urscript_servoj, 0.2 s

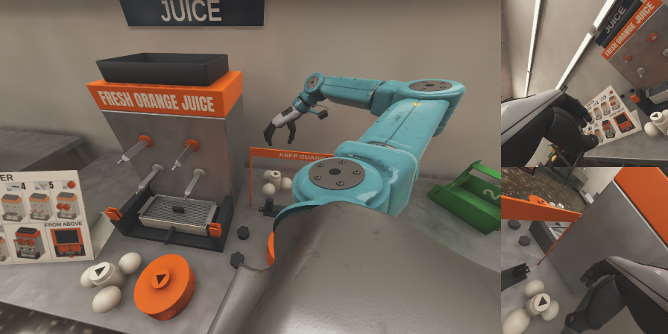R joints 80 121 -81 85 133 -66 -74, 250 -652 250, 3 -8 -100, 89 46 -2, 61, tips 15 9 124, 24 85 125, 7 85 125. L joints 92 78 -87 135 40 -25 50, 487 180 312, 45 -35 -82, -65 50 -57, 24, tips 15 -27 125, 24 -66 125, 7 -66 125. Torso joints 279. Base. Head -65 39. Camera 115 -78 595, 32 -70 -63, -91 -42 0
servoj([1.4040, 2.1140, -1.4206, 1.4902, 2.3169, -1.1453, -1.2883]) # right
rq_move(92) # right
set_thumb([0.015, 0.009, 0.124]) # right
set_index([0.024, 0.085, 0.125]) # right
set_middle([0.007, 0.085, 0.125]) # right
servoj([1.6074, 1.3608, -1.5109, 2.3513, 0.7036, -0.4405, 0.8742]) # left
rq_move(192) # left
set_thumb([0.015, -0.027, 0.125]) # left
set_index([0.024, -0.066, 0.125]) # left
set_middle([0.007, -0.066, 0.125]) # left
set_torso([0.279])
set_base([0.000, 0.000, 0.0000])
set_head([-1.1426, 0.6873])

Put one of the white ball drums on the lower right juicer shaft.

servoj([1.4460, 2.0986, -1.5920, 1.5077, 2.3432, -1.0100, -1.2922]) # right
servoj([1.6070, 1.3607, -1.5109, 2.3512, 0.7028, -0.4406, 0.8747]) # left
rq_move(193) # left
set_thumb([0.015, -0.028, 0.125]) # left
set_index([0.024, -0.066, 0.126]) # left
